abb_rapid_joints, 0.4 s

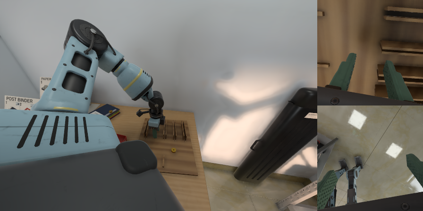R joints 0 131 32 99 125 -83 28, 471 -372 308, 0 0 -100, 0 -100 0, 110. L joints -1 130 -6 120 -69 41 -20, 387 430 85, 0 0 -100, 74 67 0, 44. Torso joints 409. Base. Head 56 33. Camera 162 74 536, 47 70 -54, 83 -56 0
T_ROB_R: MoveAbsJ [-0.1,130.9,31.6,99.4,125.3,-83.1,27.8], vmax, fine, tool0;
T_ROB_R: g_MoveTo 110.0;
T_ROB_L: MoveAbsJ [-1.3,130.5,-6.2,119.8,-69.0,41.4,-19.7], vmax, fine, tool0;
T_ROB_L: g_MoveTo 44.4;
Set_torso [409.4];
Set_base [0.0,0.0,0.0];
Set_head [56.0,32.7];

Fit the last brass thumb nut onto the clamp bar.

T_ROB_R: MoveAbsJ [0.0,130.9,31.6,99.4,125.3,-83.2,27.8], vmax, fine, tool0;
T_ROB_L: MoveAbsJ [-16.7,133.6,16.7,119.4,-74.6,47.0,-12.1], vmax, fine, tool0;
Set_base [-0.2,0.1,0.0];
